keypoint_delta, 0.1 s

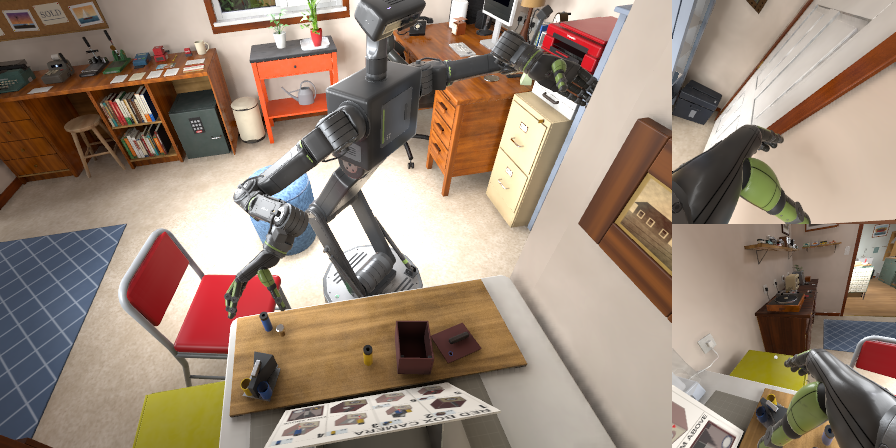R -238 681 434, 7 75 -66, -99 -1 -12, 96, tips 15 -12 123, 21 106 124, 4 106 125, -13 107 122, -28 104 102. L 560 388 811, 11 20 -97, -95 -26 -17, 96, tips 15 12 123, 21 -106 124, 4 -106 125, -13 -107 122, -28 -104 102. Base. Camera 939, -5 69 72, 100 8 0

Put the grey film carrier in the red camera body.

R498500502500498500500499500t500500500i500500500m500500500r500500500l500500500 L498499503499499499500499499 B522507530
